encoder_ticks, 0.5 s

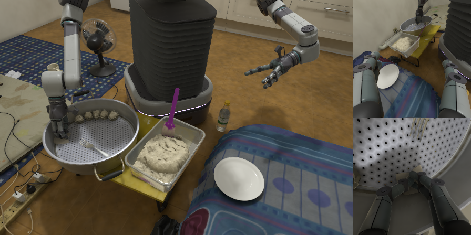R joints -20 26 17 100 31 -39 17, 320 -591 271, 31 -12 -94, 85 -42 33, 0, tips 0 -4 143, 12 1 146, -12 1 146. L joints 14 43 -3 115 105 -77 -11, 491 201 502, -6 -91 -41, -94 20 -29, 126, tips 0 75 145, 12 -74 147, -12 -74 147. Torso joints 17. Camera 1085 -425 994, -67 31 -68, 38 92 5
1824,2349,2239,3188,2400,1600,2244,0,0,-4,143,12,1,146,-12,1,146,2209,2538,2010,3352,3238,1172,1921,126,0,75,145,12,-74,147,-12,-74,147,17

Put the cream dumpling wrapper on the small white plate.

1825,2340,2245,3186,2390,1594,2256,0,0,2,141,12,-5,143,-12,-5,143,2209,2539,2010,3353,3238,1172,1922,126,0,75,145,12,-74,147,-12,-74,147,17
